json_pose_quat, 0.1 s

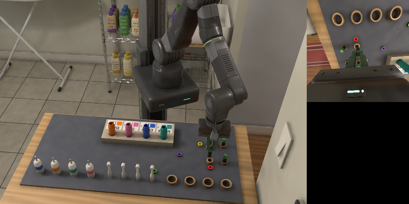R 565 -25 95, 0 0 -100, -43 -90 0, 12. Base. Camera 1273 -495 1026, -72 25 -65, 33 94 0
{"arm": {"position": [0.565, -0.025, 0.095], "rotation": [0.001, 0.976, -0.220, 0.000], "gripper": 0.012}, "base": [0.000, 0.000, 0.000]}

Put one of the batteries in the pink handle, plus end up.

{"arm": {"position": [0.546, -0.048, 0.128], "rotation": [0.001, 0.975, -0.220, 0.000], "gripper": 0.000}}
